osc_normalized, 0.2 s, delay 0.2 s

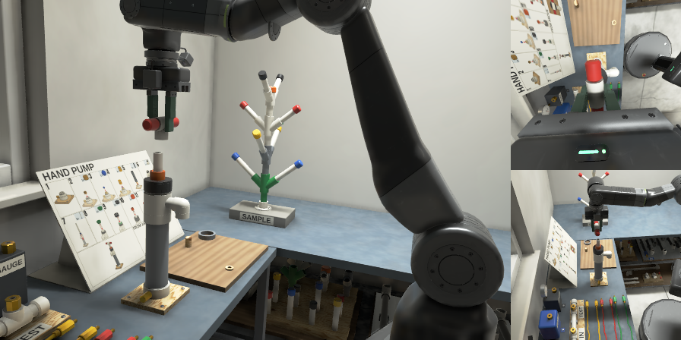R 615 185 391, 0 -1 -100, -89 -46 0, 28. Base. Camera -146 614 476, 72 -67 -20, -67 -74 6

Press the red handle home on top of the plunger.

[-0.005, 0.008, -0.028, 0.000, 0.000, 0.000, 0.97, 0.000, 0.000, 0.000]
